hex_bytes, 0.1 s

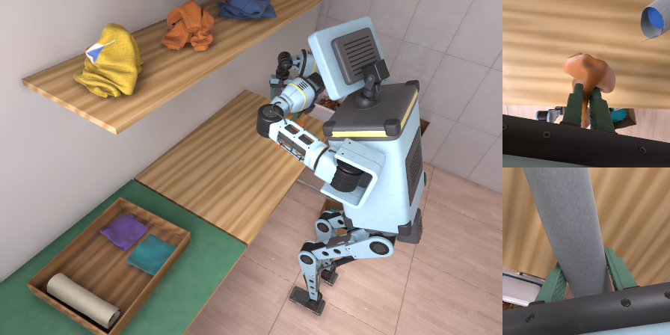R 242 989 1562, -1 100 0, -100 -1 -8, 50. L 297 912 1283, -22 96 15, 66 4 75, 11. Base. Camera 1149, 7 69 72, 99 -10 0

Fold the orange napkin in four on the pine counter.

8157FC7EF81180F72E9938267BB79A81B8557F6F16800800800
